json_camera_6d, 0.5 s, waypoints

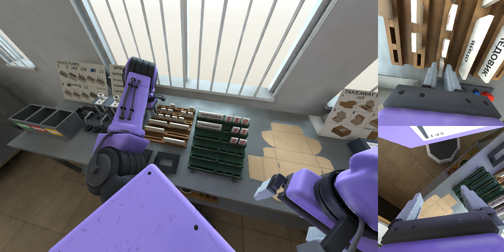R 197 177 258, 0 63 78, -73 -53 43, 94. L -247 -90 890, 0 63 78, -22 76 -62, 22. Base. Head 43 51. Camera 693, 0 -63 -78
{"right": {"position": [0.197, 0.177, 0.258], "rotation": [-0.684, 0.567, -0.459, -0.730, -0.533, 0.428], "gripper": 0.094}, "left": {"position": [-0.247, -0.090, 0.890], "rotation": [0.976, 0.169, -0.135, -0.217, 0.757, -0.617], "gripper": 0.022}, "base": [0.000, 0.000, 0.000], "head": [0.753, 0.892]}

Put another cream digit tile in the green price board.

{"right": {"position": [0.197, 0.178, 0.258], "rotation": [-0.684, 0.567, -0.459, -0.730, -0.533, 0.428], "gripper": 0.094}, "left": {"position": [-0.247, -0.085, 0.896], "rotation": [0.976, 0.169, -0.135, -0.216, 0.759, -0.614], "gripper": 0.022}, "base": [0.000, 0.000, 0.000], "head": [0.753, 0.892]}
